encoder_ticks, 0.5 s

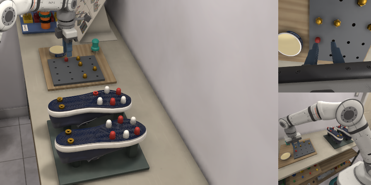R joints -47 34 76 -1 70 35, 480 453 858, 1 -1 -100, 21 -98 1, 28. Torso joints 294. Base. Camera 281 -868 1663, 30 74 -60, 95 -31 10
1508,2439,2910,2040,2842,2452,28,294,0,0,2048

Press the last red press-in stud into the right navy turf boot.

1493,2464,2891,2042,2834,2466,28,294,0,0,2048
